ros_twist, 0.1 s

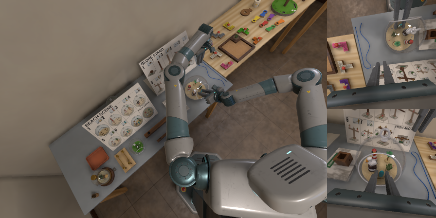R 621 127 867, 51 51 -70, 71 -71 0, 26. L 805 157 975, 0 0 -100, -72 70 0, 13. Base. Camera 75 258 1898, 36 12 -93, 10 -99 -9

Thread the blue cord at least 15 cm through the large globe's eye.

right_twist: {linear: {x: -0.006, y: -0.014, z: 0.032}, angular: {x: 0.00, y: 0.00, z: 0.00}}
right_gripper: {position: 0.026}
left_twist: {linear: {x: 0.000, y: 0.000, z: 0.000}, angular: {x: 0.00, y: 0.00, z: 0.00}}
left_gripper: {position: 0.013}
cmd_vel: {linear: {x: 0.000, y: 0.000}, angular: {z: 0.00}}
